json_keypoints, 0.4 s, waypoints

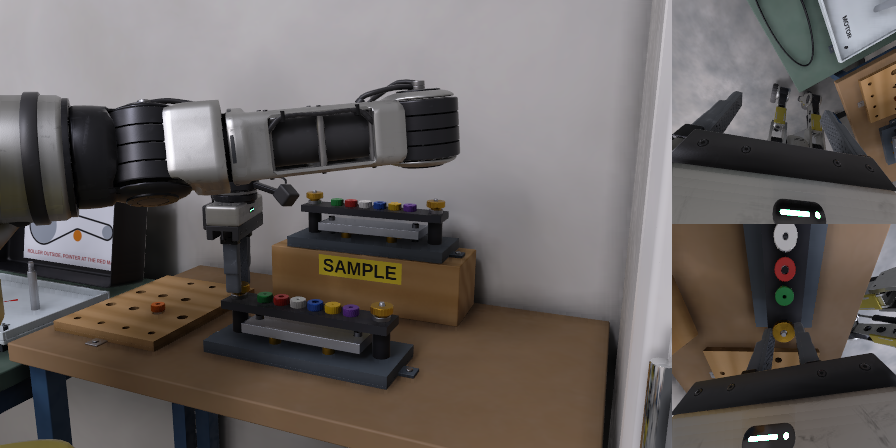R 246 -349 80, 0 0 -100, -85 52 0, 29. L 367 168 244, 0 0 -100, 0 -100 0, 110. Base. Camera -610 -180 347, 92 -35 -21, -35 -94 0
{"right": {"points": [245.3, -348.7, 199.8, 266.4, -361.6, 79.9, 224.7, -336.1, 79.8]}, "left": {"points": [367.1, 168.4, 364.2, 367.3, 103.2, 244.3, 367.1, 233.2, 244.1]}, "base": [0.0, 0.0, 0.000]}

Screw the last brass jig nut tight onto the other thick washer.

{"right": {"points": [245.2, -348.8, 200.3, 271.9, -365.0, 80.4, 219.1, -332.8, 80.2]}, "left": {"points": [367.3, 168.2, 364.1, 367.4, 103.1, 244.2, 367.3, 233.1, 244.0]}}
